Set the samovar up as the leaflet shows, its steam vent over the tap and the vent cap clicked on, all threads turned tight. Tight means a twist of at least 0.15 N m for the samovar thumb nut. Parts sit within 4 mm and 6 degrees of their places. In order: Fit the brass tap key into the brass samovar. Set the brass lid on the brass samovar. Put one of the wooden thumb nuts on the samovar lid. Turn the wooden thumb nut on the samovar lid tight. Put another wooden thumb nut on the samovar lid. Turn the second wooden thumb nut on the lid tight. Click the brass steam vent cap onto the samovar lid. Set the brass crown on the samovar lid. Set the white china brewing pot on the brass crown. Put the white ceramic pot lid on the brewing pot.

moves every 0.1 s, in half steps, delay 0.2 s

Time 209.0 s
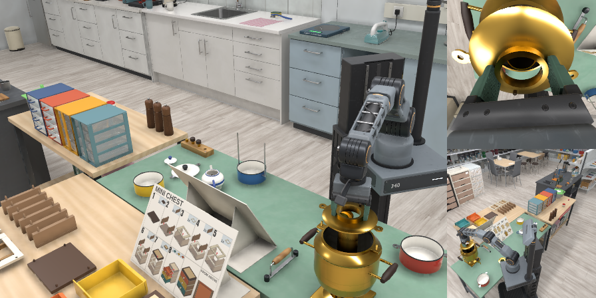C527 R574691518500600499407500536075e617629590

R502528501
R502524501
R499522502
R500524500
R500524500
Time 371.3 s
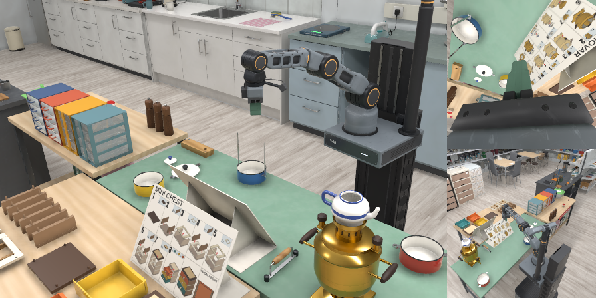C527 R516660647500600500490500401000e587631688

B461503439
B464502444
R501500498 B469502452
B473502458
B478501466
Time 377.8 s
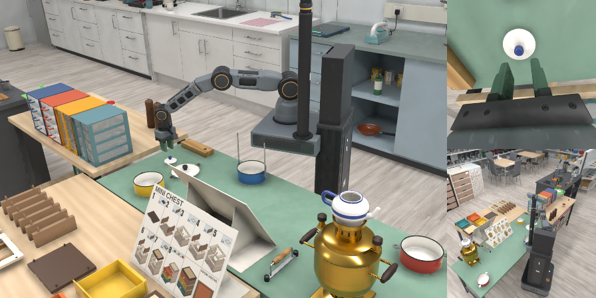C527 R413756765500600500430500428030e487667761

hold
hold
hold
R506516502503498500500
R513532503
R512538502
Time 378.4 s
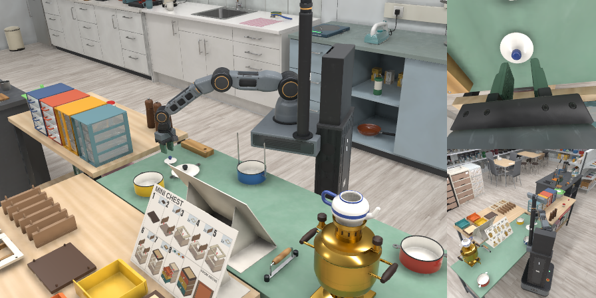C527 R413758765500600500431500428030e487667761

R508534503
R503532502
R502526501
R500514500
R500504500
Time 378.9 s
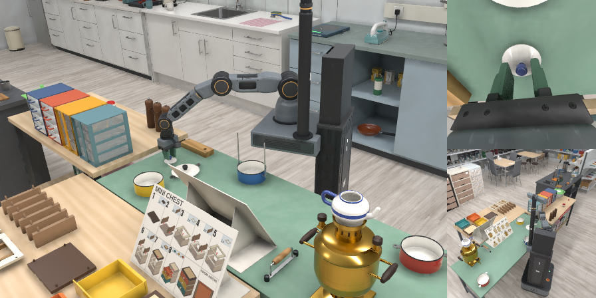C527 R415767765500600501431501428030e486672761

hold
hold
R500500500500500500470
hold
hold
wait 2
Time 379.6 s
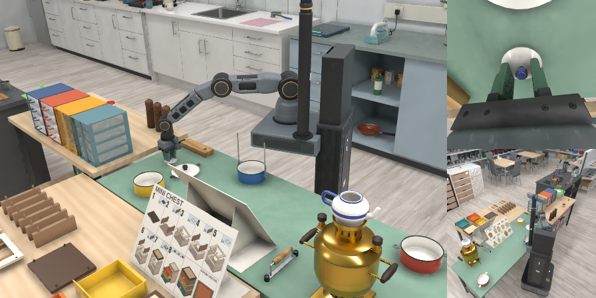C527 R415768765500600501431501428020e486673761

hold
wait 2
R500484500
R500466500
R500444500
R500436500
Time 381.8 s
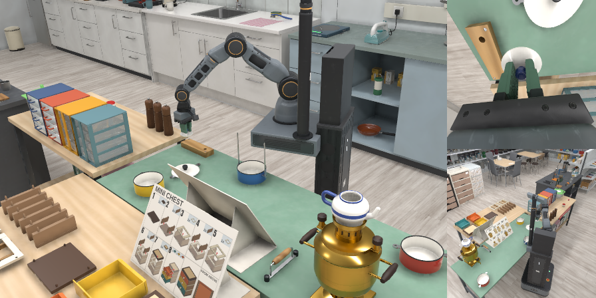C527 R444726763499600501431500428016e511620759

R583432495
R583436495
R580440492
R563454494
R541470497
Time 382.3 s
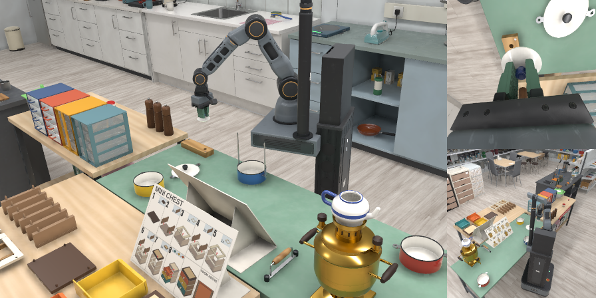C527 R469707760499600501431500428016e535604758

R518486499
R506496499
hold
hold
B498500501
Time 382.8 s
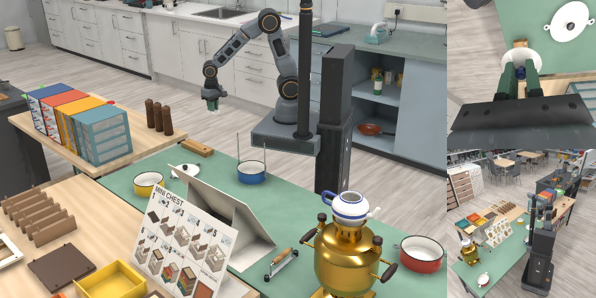C527 R475703760500600501431501428016e542602758

B492500504
B484500509
B476500513
B468500517
B461499521
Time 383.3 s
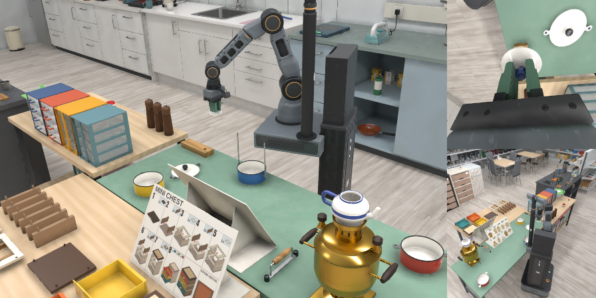C527 R480703754500600501433501426016e547602754

B454499525
B448499528
B443499531
B438498535
B435498537
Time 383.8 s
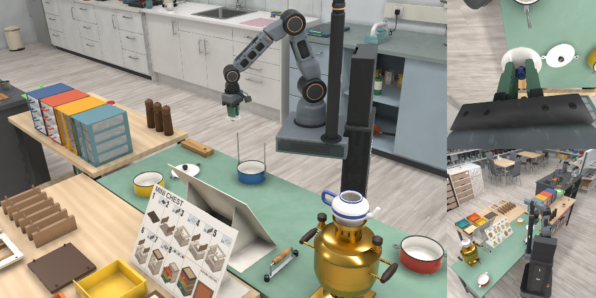C527 R505703733500600501441501419016e572602740

B433498537
R500500500 B431498538
B432497539
B432497539
B434498536
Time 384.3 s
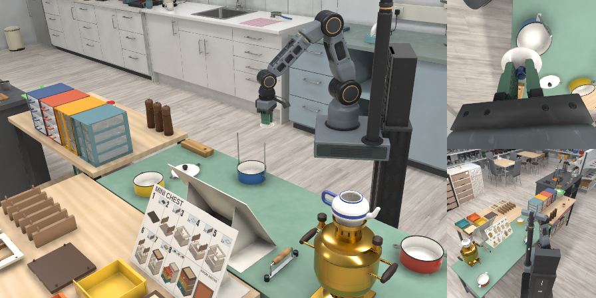C527 R543703708500600501454501411016e608602724

B437498533
B440498533
B445498531
B451498527
B456499523
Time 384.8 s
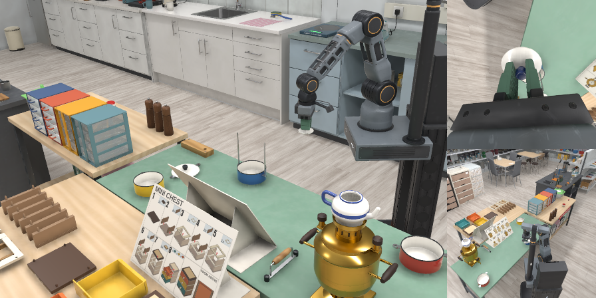C527 R581703690500600501466501406016e643602715

B463499519
B472499516
R496500502 B480499511
B488499505
R499500502 B496500503
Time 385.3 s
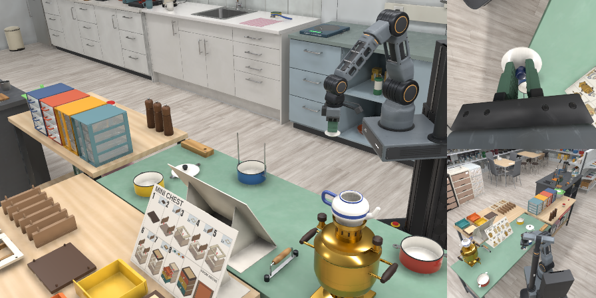C527 R602703683500600501473501404016e662602712

B503500507
B510500515
B516500526
R498500499 B522500536
B528501545
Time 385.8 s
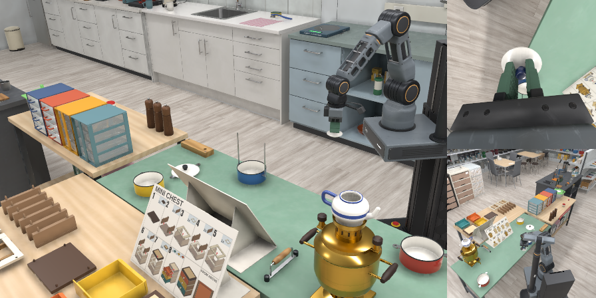C527 R600703680500600501476501403016e660602711

B534501553
R500500497 B538502559
R501500498 B542503565
B547503571
B550504572
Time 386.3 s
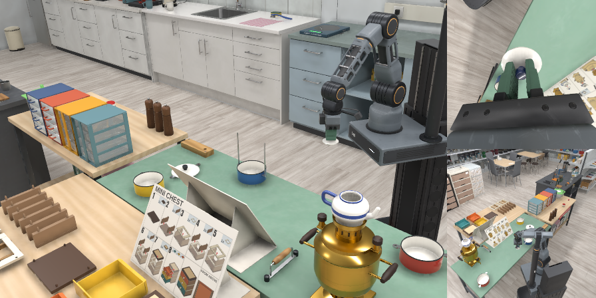C527 R592703659500600501496501400016e644602701

B553504578
B554505579
B555505580
B556505581
B556505579
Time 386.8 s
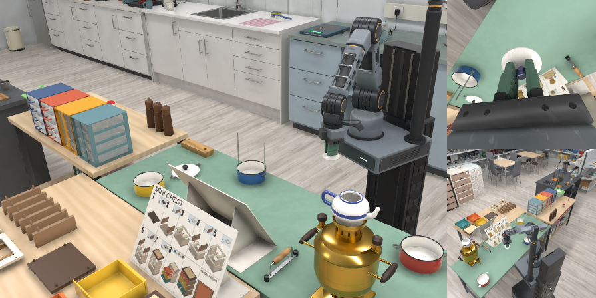C527 R587703626499600500525501403016e624602682

B555505577
B552504572
B550504569
B547504566
B543503561
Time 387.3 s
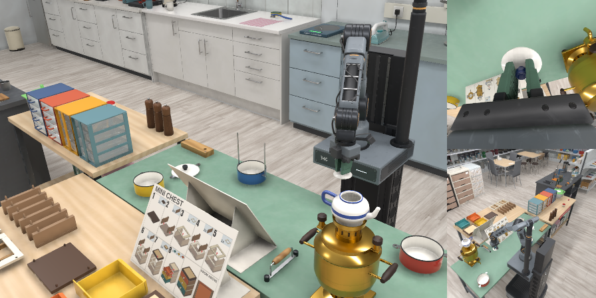C527 R591703592499600500552501415016e610602656

B539503552
B534502546
R500500500 B528502539
B522502531
B517502523
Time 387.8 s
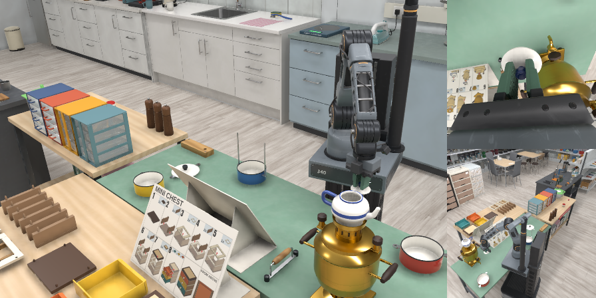C527 R599703570499600500569501427016e605602637

B511501513
R497500500 B504501505
hold
hold
R500498500
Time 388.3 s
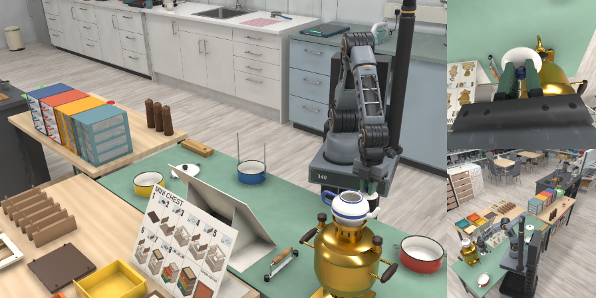C527 R601703565499600500572501430016e604602632

hold
hold
hold
hold
hold
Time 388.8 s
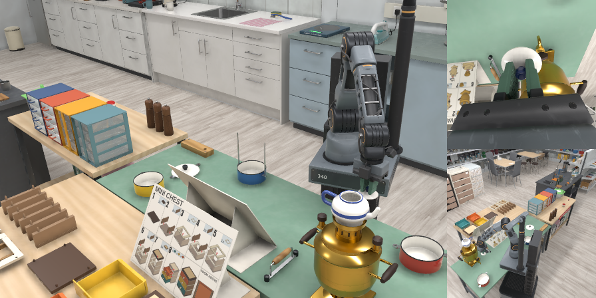C527 R601703565499600500572501431016e604602632

R495484493 B500500500
R488466486
R480442477
R475424467500498500500
R470414461
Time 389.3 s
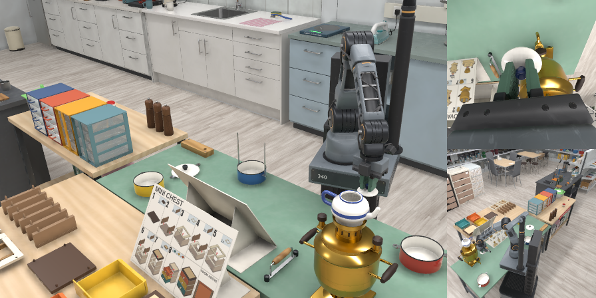C527 R599695562499600500572500431016e603601634

R466414456
R464418451
R464422446501498498500
R462428439
R461440431500498500500
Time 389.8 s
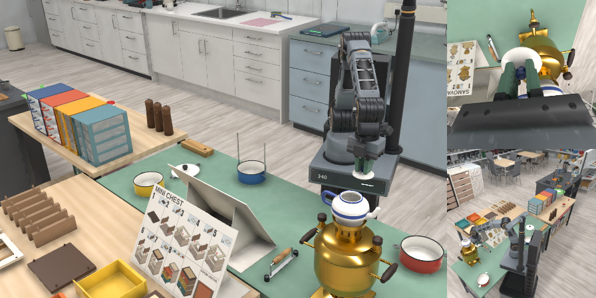C527 R590672550500600500573500432016e601603630

R456458420
R457476412
R458496411500498500500
R463512415
R474520433
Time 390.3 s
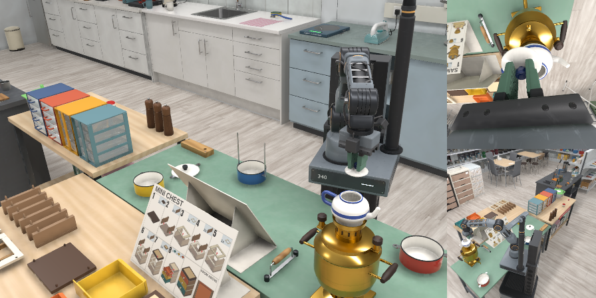C527 R578661528500600501574501433016e595614610

R484518456
R493510479
hold
hold
R500500500
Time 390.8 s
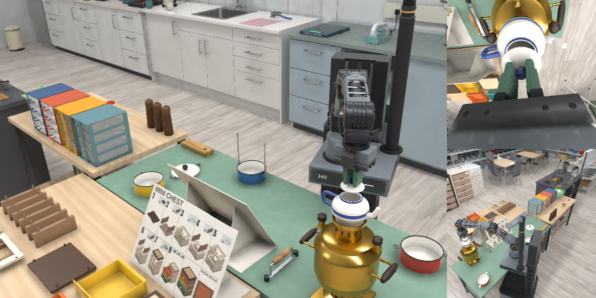C527 R573664518500600501574500433016e592624599

R500502500
R500514500
R499526502499498502500
R499528502
R500524503
R500520500
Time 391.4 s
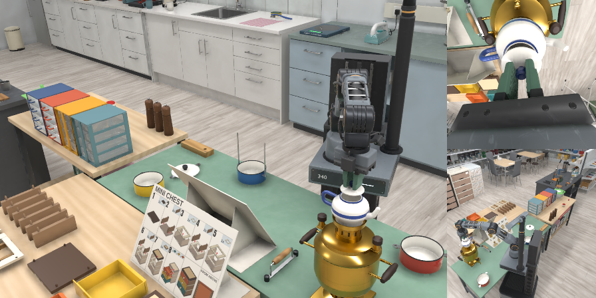C527 R573668518499600500575501434016e592623600

R500516500
hold
hold
hold
R498502499500500500516
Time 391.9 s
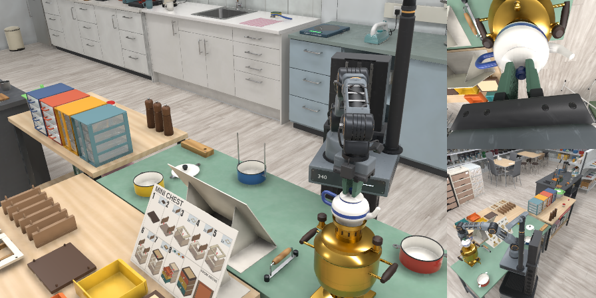C527 R573672518499600500575501434016e593623600

hold
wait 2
R500500500
hold
R500494500
R500470500
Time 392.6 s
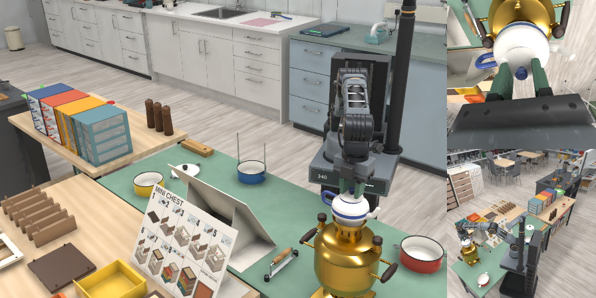C527 R573672518499600500575501434032e592623600

R502446504500500500511
R507436526
R512438553500500500530
R516452579
R521468593500500500540
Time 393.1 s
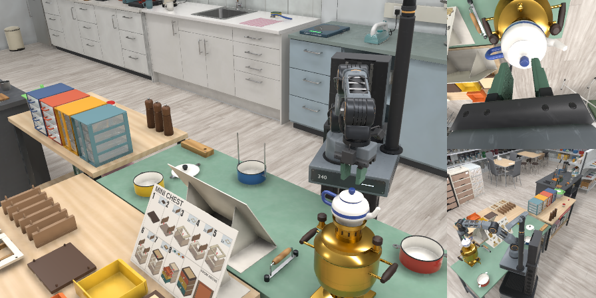C527 R575659524499600500575501434032e594617605

R524472598500500500540
R522474594
R512486558
R504496518
hold
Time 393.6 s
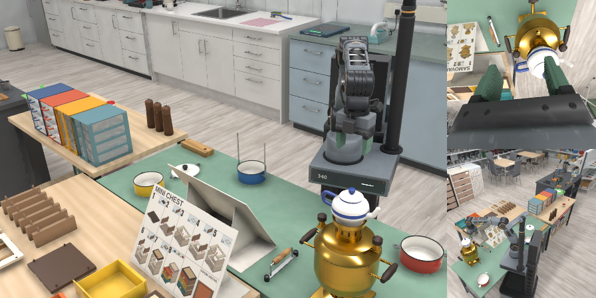C527 R581652547499600499575500434076e599603629

hold
hold
hold
hold
hold
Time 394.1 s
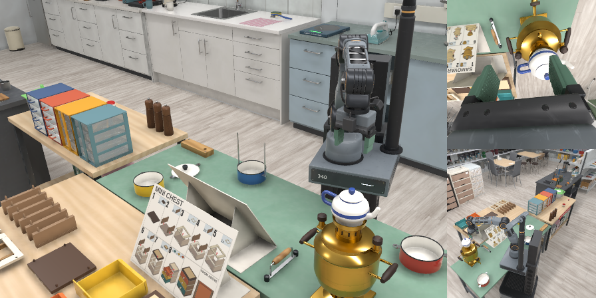C527 R581652547499600500575500434080e599603629

hold
hold
hold
hold
hold
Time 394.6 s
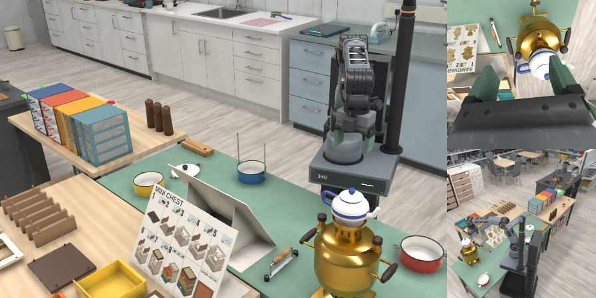C527 R581652547499600500575500434080e599603629

hold
hold
hold
hold
hold
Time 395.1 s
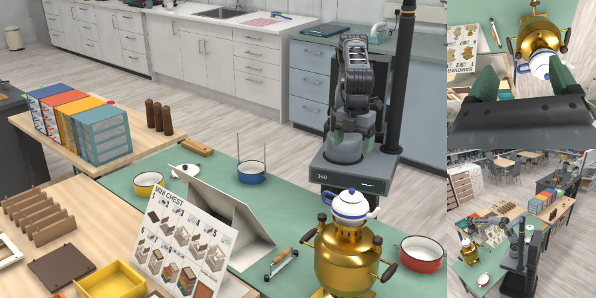C527 R581652547499600500575500434080e599603629

done
